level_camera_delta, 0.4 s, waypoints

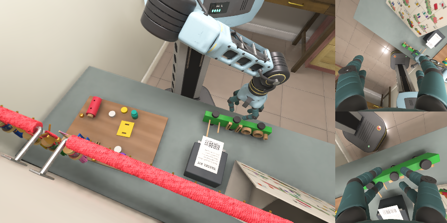R 285 566 346, 2 100 5, 77 2 -64, 37, tips 19 -26 131, 19 27 131, -19 26 131, -19 -26 131. L 524 202 285, 0 100 0, -97 0 -24, 112, tips 19 66 131, 19 -66 131, -19 -66 131, -19 66 131. Base. Camera 1463, 2 86 51, 100 -3 0

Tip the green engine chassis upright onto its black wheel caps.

R500506500499453498501t500499500i500500500m500501500r500500500 L500500500500500500500 B500500500
